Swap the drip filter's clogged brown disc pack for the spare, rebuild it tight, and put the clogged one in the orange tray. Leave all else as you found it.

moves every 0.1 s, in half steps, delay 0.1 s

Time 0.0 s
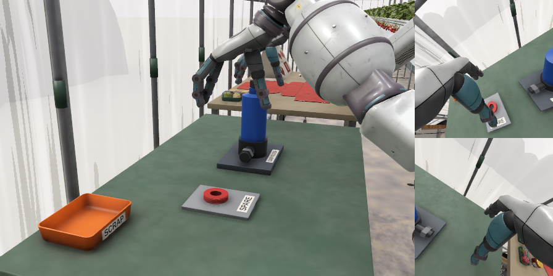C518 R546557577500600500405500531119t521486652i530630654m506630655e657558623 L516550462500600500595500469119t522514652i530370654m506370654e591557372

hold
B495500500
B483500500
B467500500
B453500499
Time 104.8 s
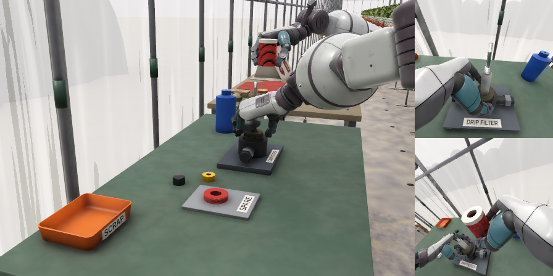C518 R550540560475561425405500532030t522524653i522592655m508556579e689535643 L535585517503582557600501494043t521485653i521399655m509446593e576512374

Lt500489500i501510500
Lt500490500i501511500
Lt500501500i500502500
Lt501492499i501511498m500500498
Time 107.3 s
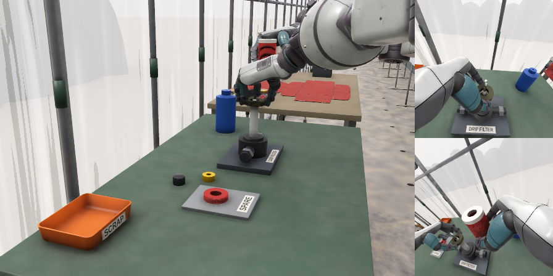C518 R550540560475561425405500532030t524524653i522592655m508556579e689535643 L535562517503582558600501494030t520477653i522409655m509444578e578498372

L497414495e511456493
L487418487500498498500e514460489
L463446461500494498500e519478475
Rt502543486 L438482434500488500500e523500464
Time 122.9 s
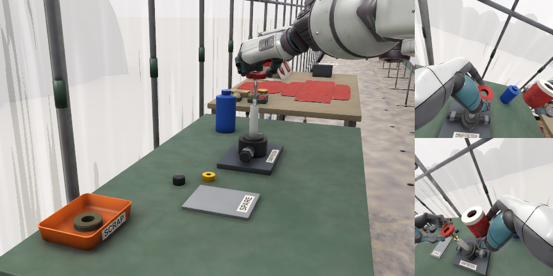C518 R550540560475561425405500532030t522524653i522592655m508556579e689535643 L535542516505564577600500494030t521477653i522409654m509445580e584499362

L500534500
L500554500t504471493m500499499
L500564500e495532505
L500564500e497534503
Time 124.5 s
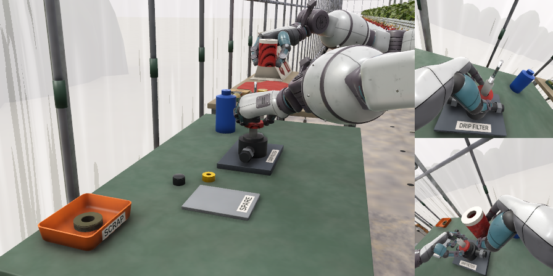C518 R550540560475561425405500532030t520524653i522592655m508556579e689535643 L535578516505564576600500494030t522477653i522408654m509444579e582520364

L500526500
L500512500
hold
Rt506543486
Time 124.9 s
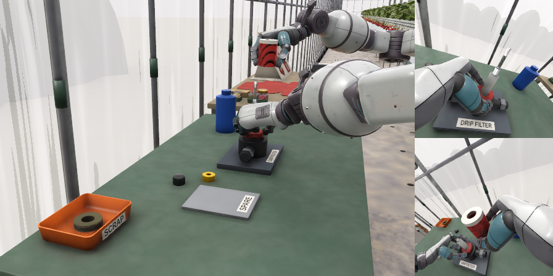C518 R550540560475561425405500532030t520524653i522592655m508556579e689535643 L535584516505564577600500494030t522477653i522408654m509444579e583523365

hold
Lt502478496i503521496
Lt501493499i501507499
Lt500501500i500499500
hold
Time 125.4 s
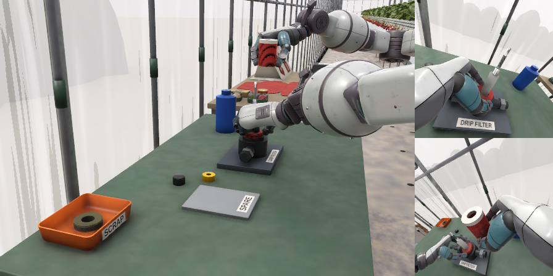C518 R550540560475561425405500532030t520524653i522592655m508556579e689535643 L535584516505564577600500494032t522478653i522407655m509444579e583523365

Lt500501500
Li500500499
Lt500502500i500498500
Lt500506500i500493500m500501504
Lt500507500i500493501m500502508
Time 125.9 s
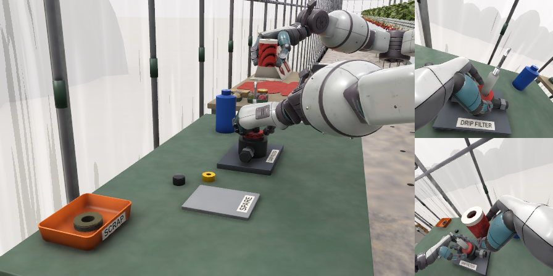C518 R550540560475561425405500532030t520524653i522592655m508556579e689535643 L535584516505564577600500494035t522480653i522405654m509444579e583523365

Lt500504500i500496500m500502509
Rt507543486i507456485 Lt500501500m500501509
Lm500500506
Lm500499504
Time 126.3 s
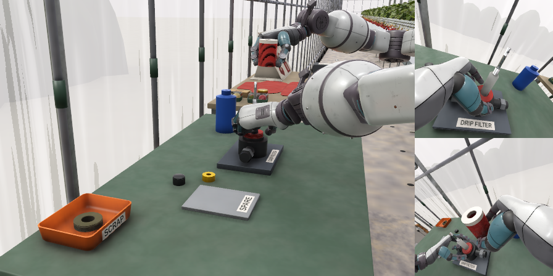C518 R550540560475561425405500532030t521524653i522592655m508556579e689535643 L535584516505564577600500494042t522485653i522400654m509446588e583523365

hold
hold
L499490486t500503500i500496500m500500501
R500500498 L498480466t500504500i500495500
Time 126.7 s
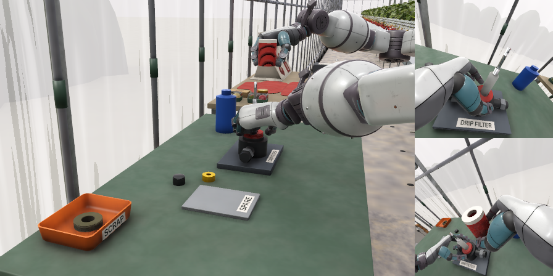C518 R550540560475561425405500532030t523524653i522592655m508556579e689535643 L535584516505564577600500494042t522485653i522400654m509445592e583523365

R497498488 L496470437e532468450
R495500477 L492464418498502500500e543454435
R487500462 L475466415491508504500e539440444
R482502449 L461478427479514507500e522432470
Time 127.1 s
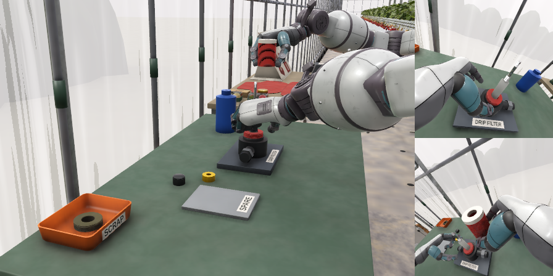C518 R549540557475561425405500532030t523524653i522592655m508556579e688535643 L534578503505565576600501493048t522489653i522395654m509446593e589518355

R478504439 L447490448471516508500e500422500
R475508432 L443498464467518509500e484418522
R474504428t503543486 L442500472467520509500
R475504426 L442500470466518512500
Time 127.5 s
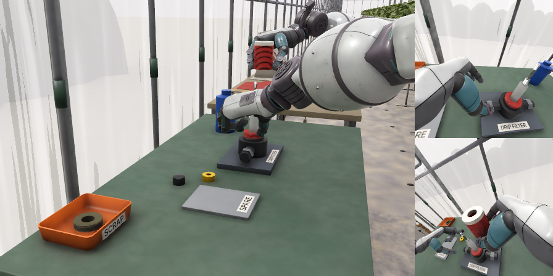C518 R544541544475561425405500531030t523524653i522592655m508556579e678538639 L523577492508579561598505480048t522489653i522395654m509446593e590503353

R475502426 L442498470466518512500e484460528
R477504425 L444500471466518512500e483484526
R477504433 L448506471467520509500e482480531
R481504443e455510471 L449508474468520511500e485486532
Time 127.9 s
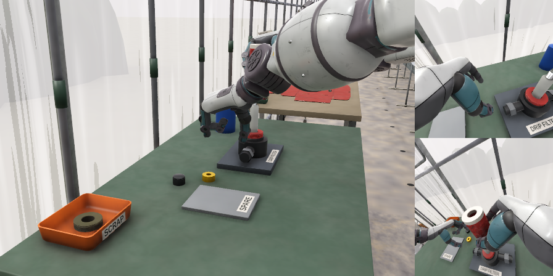C518 R539542528475561425405500531030t523524653i522592655m508556579e665542632 L511577484508592539594506466048t522489653i522395654m509446593e587493359

R487502460e467504479 L459518482466518512500e480502529
R492498473 L471530488466518512500
R497500486 L487544495468518511500
R499498496 L494546501472516510500
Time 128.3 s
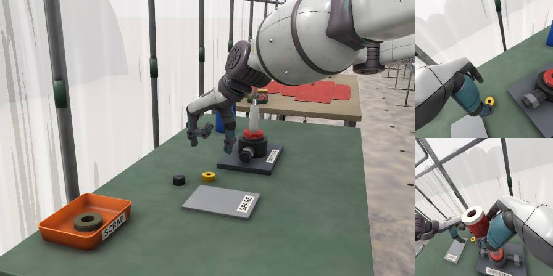C518 R536542520475561425405500532030t523524653i522592655m508556579e657544627 L503583479505599515588503452048t522489653i522395654m509446593e582492366

R500498500 L499542504477514509500
L500530502485508505500e486510521
L500514500493504504500e494512508
hold
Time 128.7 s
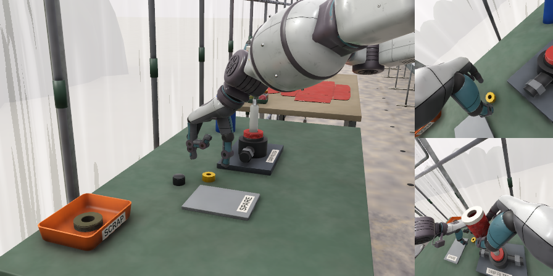C518 R536542520475561425405500532030t523524653i522592655m508556579e657544627 L503591480500600501583500445048t522489653i522395654m509446593e578493372

hold
hold
hold
Lt499503501i501496501m499500505
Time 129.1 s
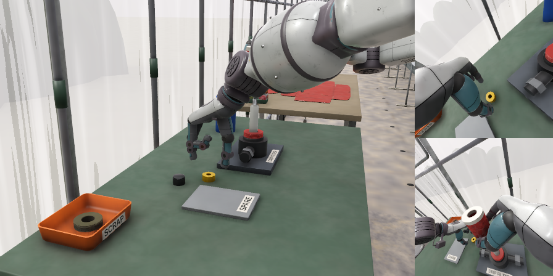C518 R536542520475561425405500532030t523524653i522592655m508556579e657544627 L503591479500600500583501445048t522489653i522395654m509446593e578493372

Lt499510501i504489502m498494527
Lt500518500i508481500m498466552
Lt500520498i509484499m501435553
Lt500515498i506489498m502438533
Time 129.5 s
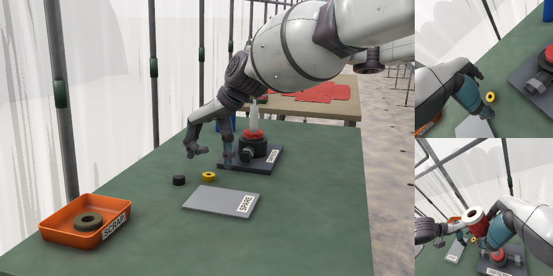C518 R536542520475561425405500532030t523524653i522592655m508556579e657544627 L503591479500600500583501445078t521503654i528379656m508429635e578493372

Li505494498m501456509
Lm501480500
hold
Li500499500
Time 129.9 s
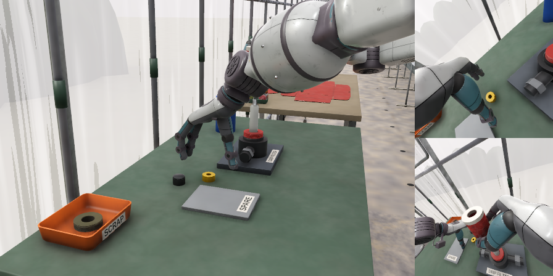C518 R536542520475561425405500532030t523524653i522592655m508556579e657544627 L503591479500600500583501445119t521513652i534371653m509372655e578493372

R500504500 Lt500493501i500507501m500503500
R500516500 L500502500t500490501i500511501m500508500
R500532500 L500506500t500488501i500513501m500511500
R500548500 L500506500t500489500i500511500m500511500
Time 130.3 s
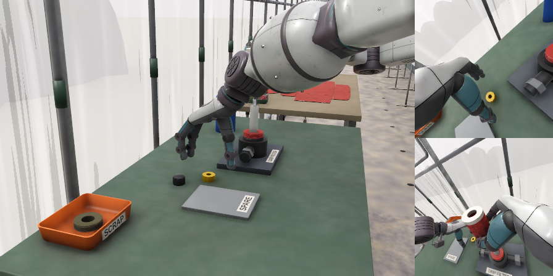C518 R536544520475561425405500532030t523524653i522592655m508556579e657544627 L503591479499600500583501445108t521506653i534380654m509376654e578493372

R500558502 L500506502t500489500i500510500m500511500
R502562502e516526498 Lt500489500i500510500m500511500
R502558502e514522497 L500510500t500489500i500511500m500511500
R500548500e509520496 L500522498t500489500i500511500m500511500
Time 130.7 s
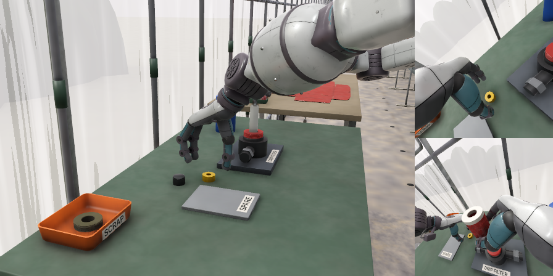C518 R536556520475561425405500531030t523524653i522592655m508556579e660550626 L503592480500600500583501445081t521492653i534393654m509390654e578494373

R500540500 L502538500t500489500i500511500m500511500
R500534500 L502544500t500490500i500510500m500511500
R500532500 L500536500500500498500t500491500i500505500m500511500
R500530500 L500520500t500491500i500506500m500511500
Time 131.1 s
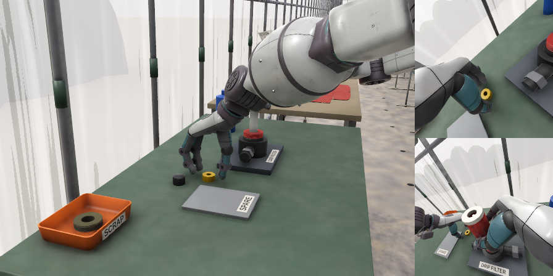C518 R536565520475561425405500532030t522524653i522592655m508556579e662554626 L503600479500600500583500445054t521479653i534406655m509403654e577498373

R500532500 Lt500491500i500507500m500511500
R502532500t502543486 Lt500491500i500510500m500511500
R502532500 L500500500t500490500i500511500m500511500
R500532500e505510497 Lt500490500i500511500m500511500
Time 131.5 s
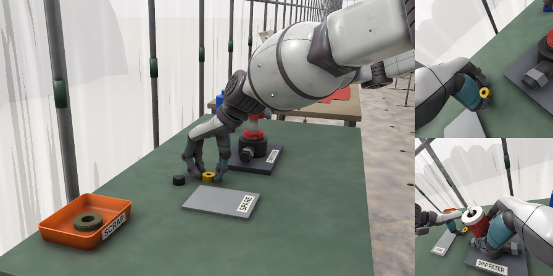C518 R536572520475561425405500532030t521524653i522592655m508556579e664558625 L503601479501600500583500445032t521469653i534415655m509417655e577499374

R500532500e503508497 Lt500501500i500511500m501500500
R500530500 Lt501494498i499501499m500503498
R500530500 Lt502482495i499503498m499507496
R500524500 Lt503472491i498506496m499512495
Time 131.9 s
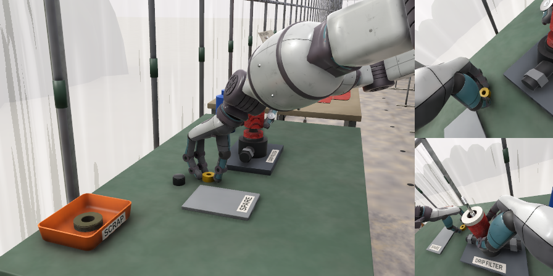C518 R536578520475561425405500532030t520524653i522592655m508556579e665560624 L503601479501600500583500445026t521468653i534422655m509420654e577499374

R500518500 Lt501481495i499506498m499509497
Rt505543486 Lt501482495i499509498m500511496
hold
Lt500482495
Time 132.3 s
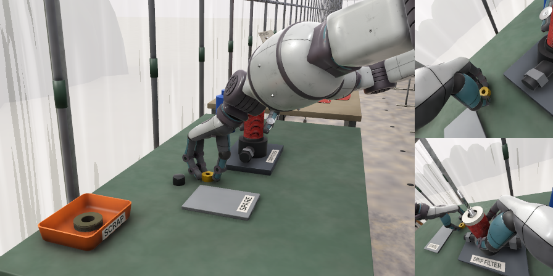C518 R536581520475561425405500532030t520524653i522592655m508556579e666562623 L503601479500600500583500445024t522465653i534420654m509420655e577499374

hold
R500500500t503529493i504470493 L500496500500498500500
Rt501507499i501493499 L500488500500492500500
Rt500499500i500501500 L500474500500486502500e500486502
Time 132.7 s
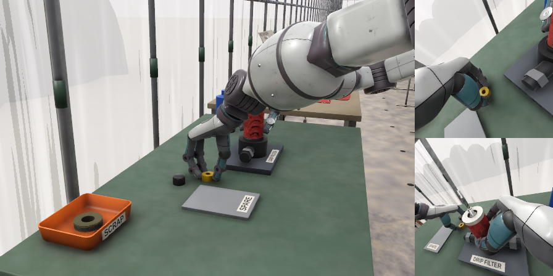C518 R536582520475561425405500532030t521524653i522593655m508556579e666562623 L503601479501600500584500446024t522465653i534421655m509420655e577499374

L500458502500476502500
Rt499500500 L503446505500470500500
Rt500500499i500500499 L511444512498464498500t500480494i498510497m499512496
R501498504t500497500i500503500 L517442519498462500500t501477493i498511496m499513495e494472520
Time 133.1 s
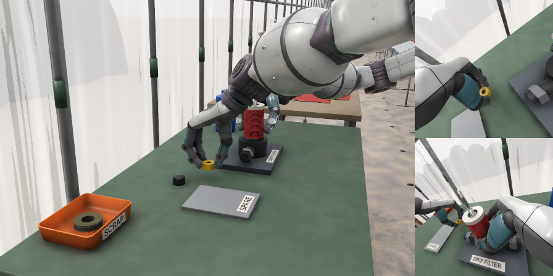C518 R536582520475561425405500532034t520521653i522595655m508556579e666562623 L503592480500600501593500462024t522465653i534421655m509420655e577496374

R506496517t501492500i500507500m500499505 L522444526498462500500t501474492i498512496m499515494e490470529
R512492536t501490500i500510500m500500507 L525446529498462500500e489468533
R520484561t501491500i500510500m500500507 L523442530498462500500e487466542
R524484579504498499500t500493500i499508500m500500507 L525444531498464500500e487466544
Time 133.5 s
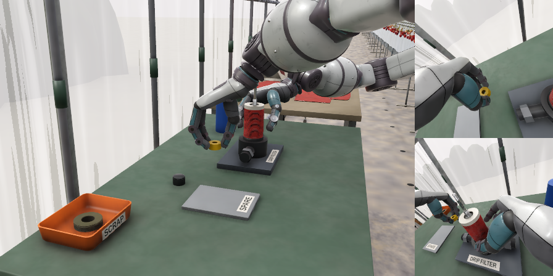C518 R538580525475561425405500532046t521513653i522603655m508555584e668560625 L508580485500600501599500489023t522465653i534421654m509421655e576490379

R520476590510494500500t500497500i499504500m500499506 L525444529498462500500
R509470588518490498500i499500500m500499505 L525444529498462500500
R499468576526486498500i500498500m500500503 L525448529498462498500
R489468562530484497500m500500502e488432519 L523446530500462498500e488464558
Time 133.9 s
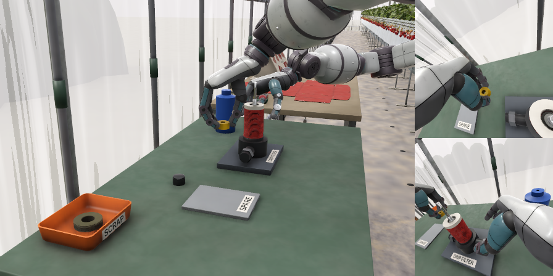C518 R541575543479568430404498527052t521509653i521608655m508554591e676549634 L513568491499600501599501517023t522465653i534421654m509421655e573484387

R486470554532484497500 L523446530498462498500e491462559
R485468553532482497500 L523446530498464498500e492466557
R485470553532482497500 L525446531498464498500e493468561
R485470551532484497500 L525446529498462500500e495468561
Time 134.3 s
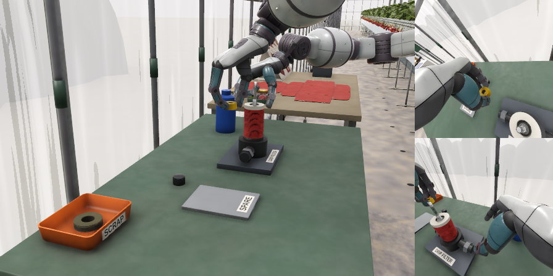C518 R539571554486581443401494516051t521509653i521607655m508554593e674537637 L517558496500600501592500540023t522465653i534421654m509421655e571477399

R485470551532484497500 L525446531498462500500e496472562
R485470553532484497500 L525448531500462498500e497474562
R487472552532482497500 L528456535500462498500
R487472550533482499500 L531466538498462498500e500476572
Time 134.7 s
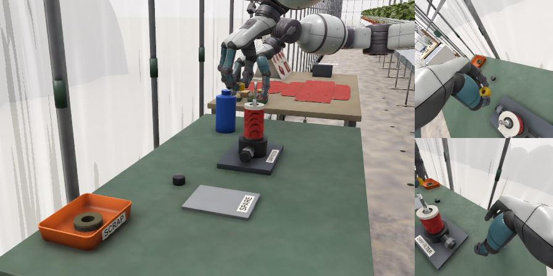C518 R536564567495593465400494500051t521509653i521607655m508554593e669528637 L523546503500600501575500566023t522465653i534421654m509421655e571471410

R485470553533484499500 L534478544498462498500e506462583
R487472550532484497500 L538490549498464498500e510460584
R490474547530484497500 L540496549498464500500e512466581
R491478541526486498500 L536500543500468500500e512474571
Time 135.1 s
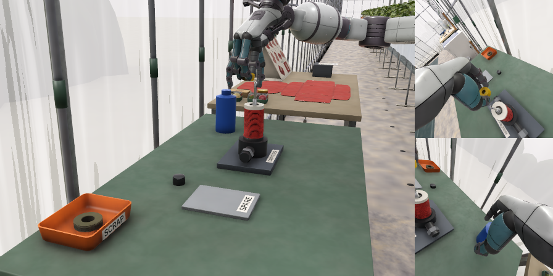C518 R534559579499599487401497487051t521509653i521607655m508554593e665521636 L530542513500600500554500584023t522465653i534421654m509421655e572464426

R490482531520490500500 L525498531500476500500e509484551
R494490518514494499500 L517500519500480498500e505494540
R497494507 L506500509500474498500t500475492e508488535
L501500504500468500500t499481495i499508498m500511496e512482534
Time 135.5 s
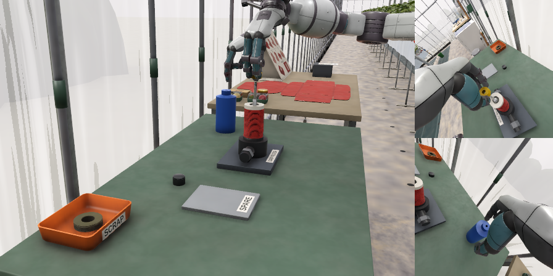C518 R532555586500600500402500480051t521509653i521607655m508554593e662517635 L535542518500600500537500593023t522465653i534421654m509421655e573461438

L500500500500466500500t500480494i498509497m500512495e510486526
L500500500500466500500t500477493i498510497m500514495e511484530
L498498500500460500500t501474492i498511497m499515494e511486532
L500498500500460500500
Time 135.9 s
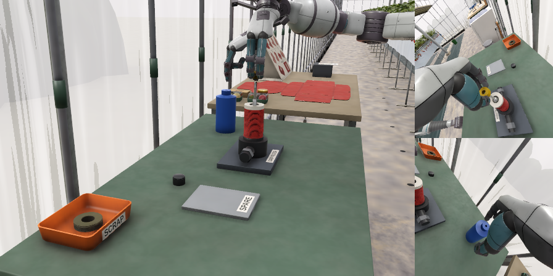C518 R532555586500600500402500480051t521509653i521607655m508554593e662517635 L535542519500600500512500599024t521465653i534421654m509420655e576457444

L500500500500476500500
R498500500 Li498512496
Lt501478493i499510497m499513494
Lt500482495i499507498m500511496
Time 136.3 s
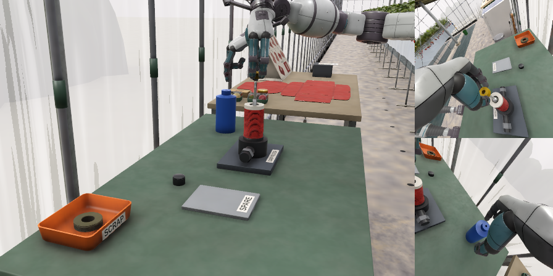C518 R532555586500600500402500480051t521509653i521607655m508554593e662517635 L535542519500600500497500600023t521465653i534421654m509421655e576457448

L500502500
L498512500m500511496
L498524498
L498532498
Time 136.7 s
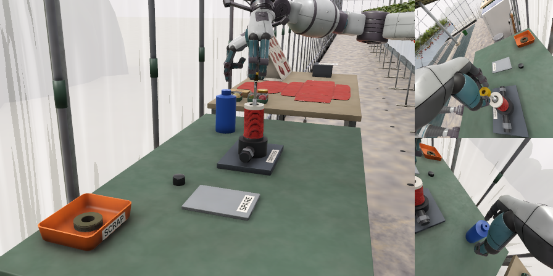C518 R532555586500600500402500480051t521509653i521607655m508554593e662517635 L535543519500600500497500600024t521465653i534421654m509420655e576458448

L498536500
L500536500e493516508
L500534500e495512507
L500532500e495512507
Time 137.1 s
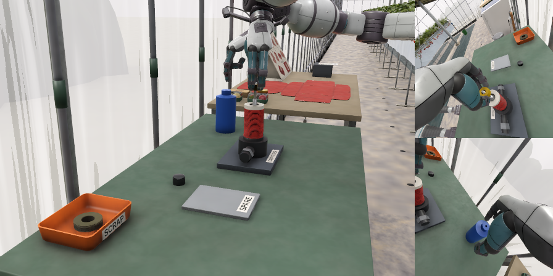C518 R532555586500600500402500480051t521509653i521607655m508554593e662517635 L535551518500600500497500600024t521465653i534421654m509420655e574461448

L500526500
L502514500
hold
L500500500
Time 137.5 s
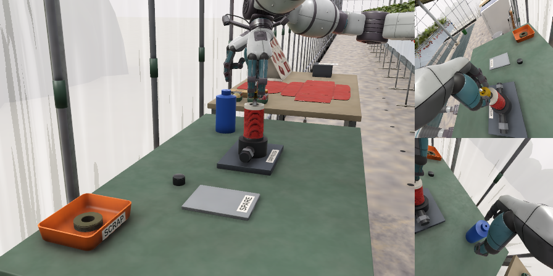C518 R532555586500600500402500480051t521509653i521607655m508554593e662517635 L535555519500600500498500600024t521465653i534421654m509420655e574464449

hold
hold
L502504498
L503508497
L503510497
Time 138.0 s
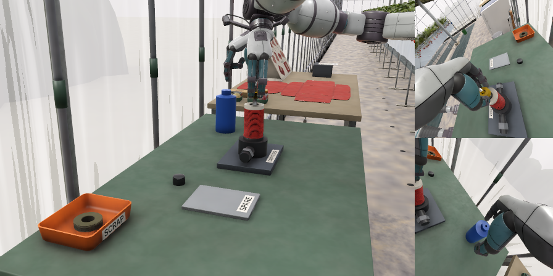C518 R532555586500600500402500480051t521509653i521607655m508554593e662517635 L535556518500600500497500600024t521465653i534421654m509420655e574464449

L502512500
L500514500t501481495i498508498m499512495
L500516500t502478493i498509497m499514494
L500514500t502475492i498511496m499515493
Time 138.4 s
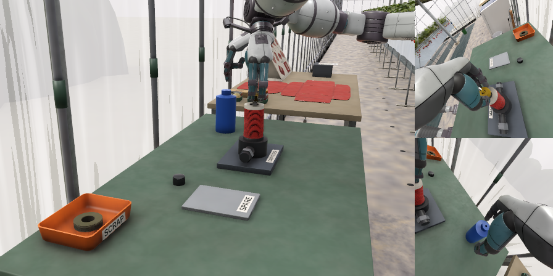C518 R532555586500600500402500480051t521509653i521607655m508554593e662517635 L535558518499600500497500600024t521465653i534421654m509420655e573465449

L502512500t501479494i499509497m499513495
L502512500t500481495i499508498m500511496
L502514500t501478493i499509497m500512495
L500500500t501474492i498510497m500514495
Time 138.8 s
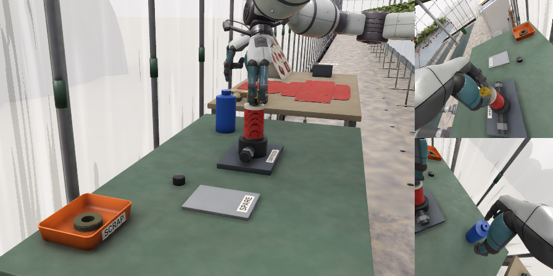C518 R532555586500600500402500480051t521509653i521607655m508554593e662517635 L535559518499600500497500600023t522465653i534422654m509421654e573466449

Lt501473491i498511496m499514494
Li498511497
hold
hold
hold
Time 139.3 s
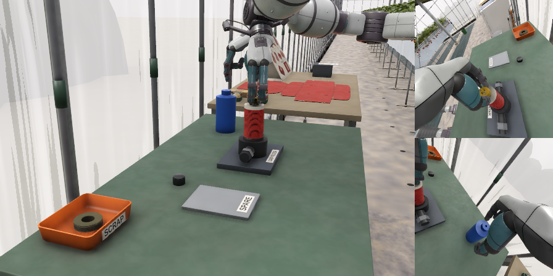C518 R532555586500600500402500480051t521509653i521607655m508554593e662517635 L535559518500600500498500600023t522465653i534421654m509421654e573466449

L502504500500516498500
L502504500500536498500
L502504498500566500500e504476472
L501504496500592500500
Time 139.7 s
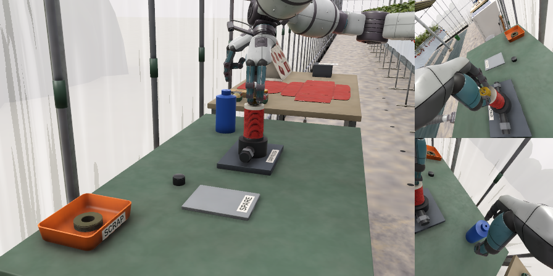C518 R532555586500600500402500480051t521509653i521607655m508554593e662517635 L535559518500600500515500599023t522465653i534421654m509421654e573465448

L501506496500606500500
L499506496500608498500e493500405
L499506496502610498500
L499506496502610498500e490532371
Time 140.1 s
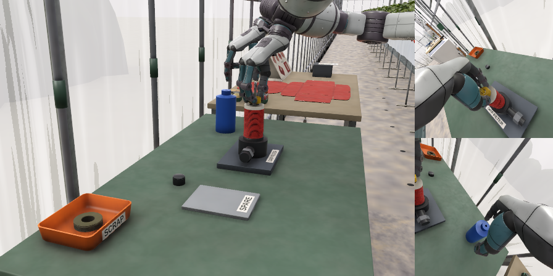C518 R532555586500600500402500480051t521509653i521607655m508554593e662517635 L535559518501600499579500562023t522465653i534421654m509421654e573461434

L499506496502610500500t499474491
L497506497502608500500
L497506497504606499500e511530383
L497506497503602497500
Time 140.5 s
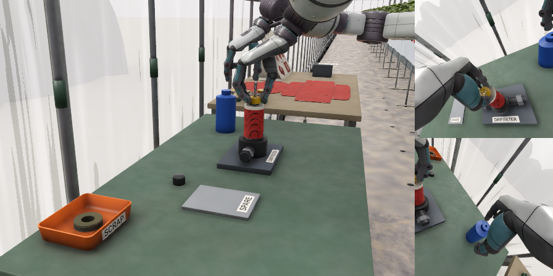C518 R532555585500600500402500480051t521509653i521607655m508554593e662517635 L535559518500600498599500487023t522465653i534422654m509422654e572467410

L497506497503590497500e513528419
L497506497502578500500
L498506498502570498500e507520457
L498506498502566498500
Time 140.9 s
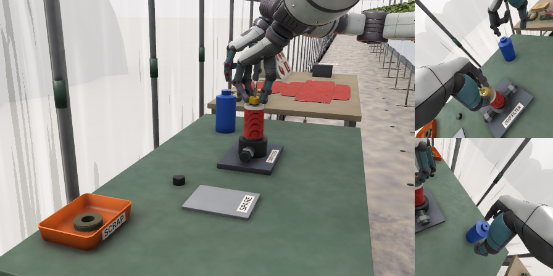C518 R532555586500600500402500480051t521509653i521607655m508554593e662517635 L535559518499600499573500431023t522465653i534422654m509421654e575471393

L498506498503562497500
L498506498502560498500
L498506500502560498500e486576485
L498506500502562498500e481604490
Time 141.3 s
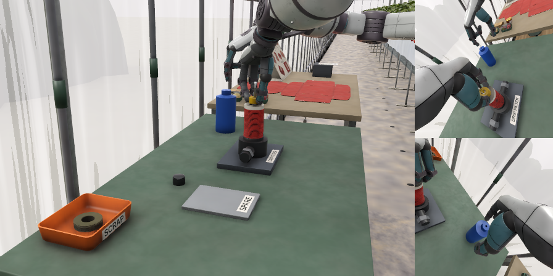C518 R532555585500600500402500480051t521509653i521607655m508554593e662517635 L535559518499600499536499407023t521465653i534422654m509422654e575477388

L498504500502566498500
L498504500500570498500
L498504500500576498500
L498504500500582498500
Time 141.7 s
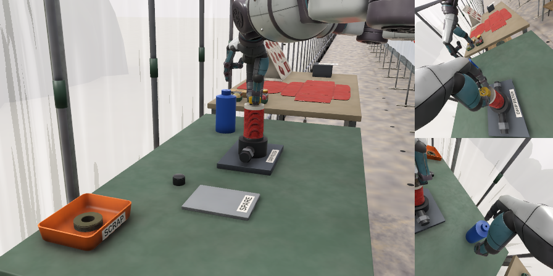C518 R532555585500600500402500480051t521509653i521607655m508554593e662517635 L535559518499600500489499401023t521465653i534422654m509422654e571495388

L498504502500588498500e477540573
L498504502500598498500e475524598
L498504502500598498500t500482496i499507498m500509497
L498504502500580498500t500496499i500502499m500502499
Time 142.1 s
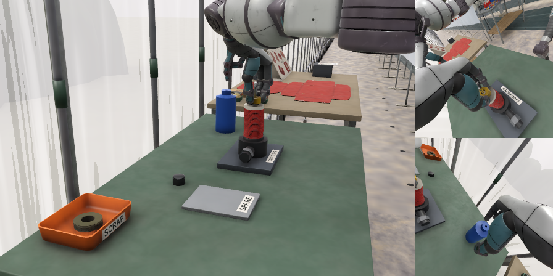C518 R532555585500600500402500480051t521509653i521607655m508554593e662516635 L535560518500600501430500429023t521465653i534422654m509422654e566504402

L500502502498550498500t500501500i500499500m500499500e490502564
L500502502498508498500
L500502502498468500500t499500500i500499500m500499500
L500502498498430500500t499500500i500499500m500498500e512492426
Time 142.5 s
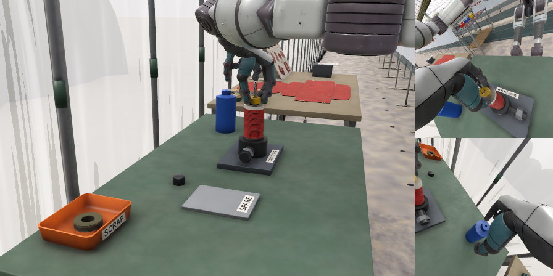C518 R532555586500600500402500480051t521509653i521607655m508554593e662516635 L535560518501600500415500447027t522468653i534421654m509421654e564506414

L500500498498406500500t500502500i500496500m500496500e519478403
L502498498500402502500t501504499i499492500m500493500
L502496500502406502500t501504500i499492500e526460414
L502498500502416502500t500502500i500496500
